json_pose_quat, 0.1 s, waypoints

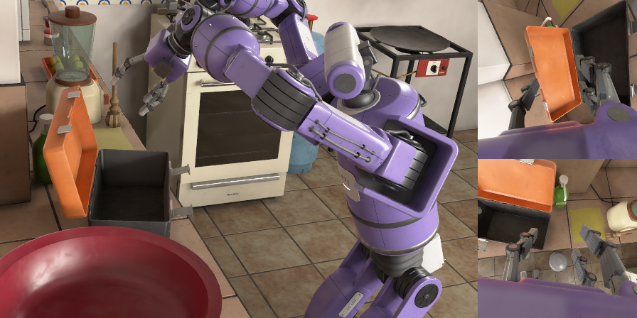R 438 -397 348, 55 -13 -83, -28 -96 -4, 80. L 567 -216 352, 49 -42 -77, -76 23 -61, 80. Camera 993 1315 998, -38 -81 -45, -92 38 9
{"right": {"position": [0.438, -0.397, 0.348], "rotation": [0.024, 0.945, -0.141, 0.295], "gripper": 0.080}, "left": {"position": [0.567, -0.216, 0.352], "rotation": [0.092, -0.523, 0.780, -0.330], "gripper": 0.080}}

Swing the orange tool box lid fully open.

{"done": true}
